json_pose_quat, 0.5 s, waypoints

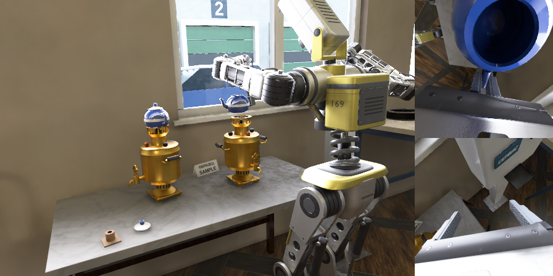R 360 -484 462, 48 -29 -83, -52 -86 0, 110. L 516 -27 411, -3 -23 -97, 99 -14 0, 10. Base. Camera -643 836 565, 87 -45 -22, -47 -88 -6
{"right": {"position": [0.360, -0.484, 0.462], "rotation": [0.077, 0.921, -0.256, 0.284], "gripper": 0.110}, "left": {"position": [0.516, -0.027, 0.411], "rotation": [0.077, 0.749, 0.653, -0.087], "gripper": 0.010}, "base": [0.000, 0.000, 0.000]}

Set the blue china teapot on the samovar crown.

{"right": {"rotation": [0.077, 0.920, -0.257, 0.285]}, "left": {"position": [0.519, -0.041, 0.408], "rotation": [0.079, 0.722, 0.683, -0.077], "gripper": 0.000}}
